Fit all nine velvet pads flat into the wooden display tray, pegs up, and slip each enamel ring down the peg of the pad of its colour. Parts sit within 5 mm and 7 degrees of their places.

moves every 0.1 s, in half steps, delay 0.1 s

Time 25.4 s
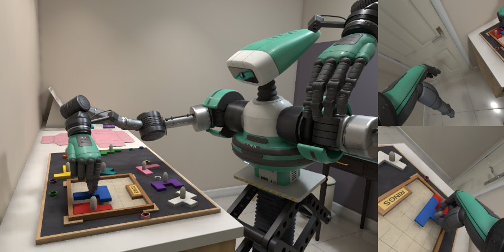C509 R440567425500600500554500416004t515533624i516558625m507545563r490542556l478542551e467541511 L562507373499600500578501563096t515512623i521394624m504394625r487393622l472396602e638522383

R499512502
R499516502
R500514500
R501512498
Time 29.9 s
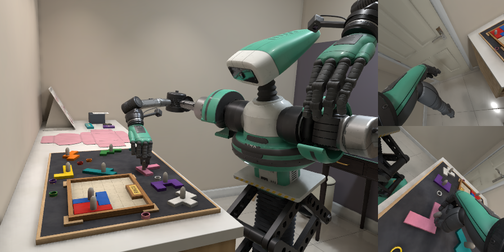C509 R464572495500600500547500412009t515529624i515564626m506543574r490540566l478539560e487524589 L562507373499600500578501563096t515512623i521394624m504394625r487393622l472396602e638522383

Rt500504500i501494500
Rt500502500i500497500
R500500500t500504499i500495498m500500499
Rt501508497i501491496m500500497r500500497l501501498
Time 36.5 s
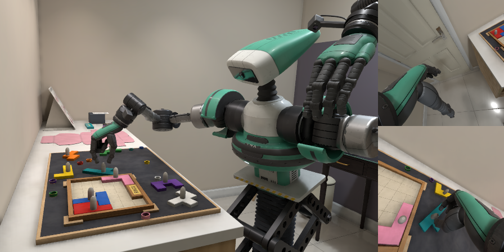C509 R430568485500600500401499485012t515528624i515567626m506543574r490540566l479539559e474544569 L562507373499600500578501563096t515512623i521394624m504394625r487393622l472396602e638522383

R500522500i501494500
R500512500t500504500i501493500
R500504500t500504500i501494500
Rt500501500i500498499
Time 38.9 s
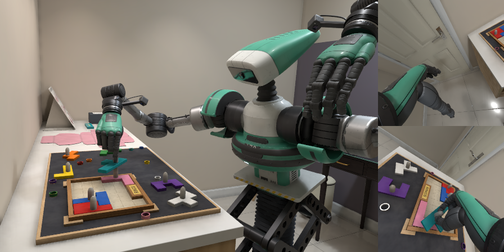C509 R447557463500600500523500403003t515533624i516559626m507545563r490543556l478542551e468548553 L562507373499600500578501563096t515512623i521394624m504394625r487393622l472396602e638522382

R520502465498430499500
R516508468498442499500
R512526479500462500500
R507542490502478501500
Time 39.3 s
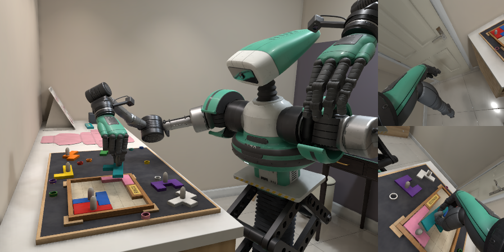C509 R451558455501600499567499426003t515533624i516559626m507545563r490543556l478542551e465548537 L562507372499600500578501563096t515512623i521394624m504394625r487393622l472396602e638522382

R501544498
R500532500
R500516500
hold
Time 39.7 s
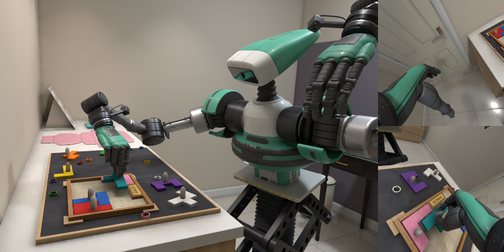C509 R451566454501600500574500433003t515533624i516559626m507545563r490543556l478542551e466551534 L562507373499600500578501563096t515512623i521394624m504394625r487393622l472396602e638522382

hold
hold
R499502502496494500500
R499504502494490499500
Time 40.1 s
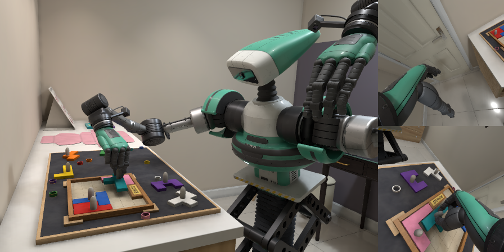C509 R451567454500600500574500433003t515533624i516559626m507545563r490543556l478542551e466551535 L562507373499600500578501563096t515512623i521394624m504394625r487393622l472396602e638522383

R499508502496492498500
R500512500
R500514500
R502514501
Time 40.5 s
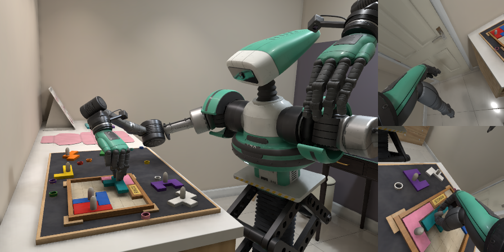C509 R451569454501600498577498437003t515533624i516559626m507545563r490543556l478542551e466552535 L562507373499600500578501563096t515512623i521394624m504394625r487393622l472396602e638522383

R503512503
R503508503e500498509
R501504503
R500504500
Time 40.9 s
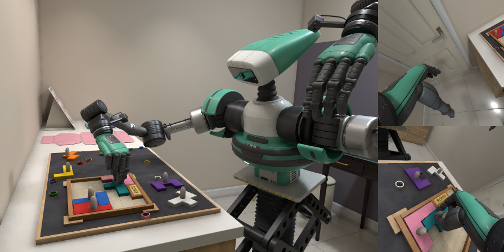C509 R451571454501600498577498437003t515533624i516559626m507545563r490543556l478542551e467553536 L562507373499600500578501563096t515512623i521394624m504394625r487393622l472396602e638522383

R500504500
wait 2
Rt500506498i501494498
R500502500t500499500i500499500
R500500500i500501500
Rt500499500i500502500
R500498500t500498500i500502500
R500494500t500497500i499503500
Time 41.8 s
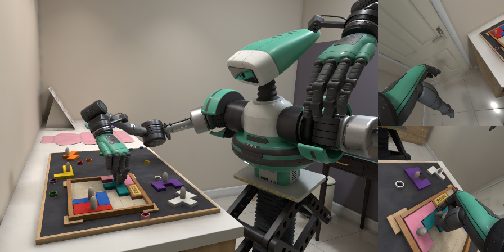C509 R451572454501600498577498437006t515532624i516560626m507545563r490543556l478542551e467553536 L562507373499600500578501563096t515512623i521394624m504394625r487393622l472396602e638522383

R500482500t500495500i499506500m500498503r500499504l500499503
R500468500t500497500m500497505
R501456503m500499507r500498507l501498506
R499452508i500501500l500499503
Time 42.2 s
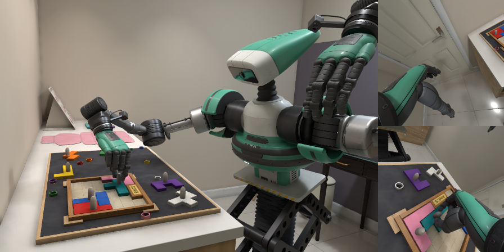C509 R451568454501600497577498436012t515527624i515565626m507543565r490542559l478541553e466552535 L562507373499600500578501563096t515512623i521394624m504394625r487393622l472396602e638522383

R493466525500504500500m500500503r500500503
R486484546502508501500m500500502r500500502l500500502
R476496573502512501500m500500502r500500502
R470500592500514500500m500500502
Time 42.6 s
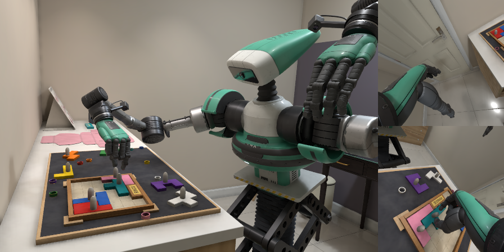C509 R450561459501600498575498434012t515527624i515567626m507543571r490541563l478540556e466549538 L562507372499600500578501563096t515512623i521394624m504394625r487393622l472396602e638522383

R468500602500516500500m500500502r500500502l500500502
R467498604500516500500m499500502r500499501e517482589
R467498604501516498500e523476587
R467500604503516499500m500501501l501500501
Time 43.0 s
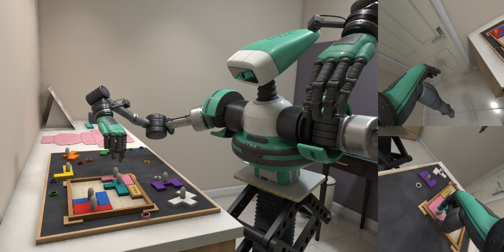C509 R443561479500600498568498427012t515527624i515567626m507542573r490541566l478539559e469548556 L562507373499600500578501563096t515512623i521394624m504394625r487393622l472396602e638522383

R467500604502516501500m500501501
R467500604502516501500
R466500605500516500500
R467500604501516498500
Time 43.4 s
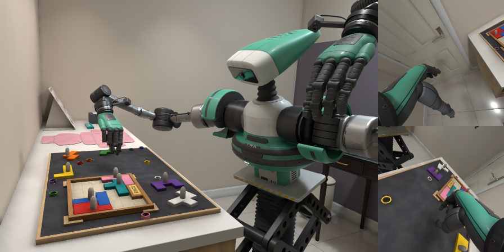C509 R436561501500600498559499419013t515527624i515567626m506543574r490540566l479539560e475542573 L562507373499600500578501563096t515512623i521394624m504394625r487393622l472396602e638522383

R467498604503516499500
R467498604502518501500
R466500605502518501500
R466500605502516501500
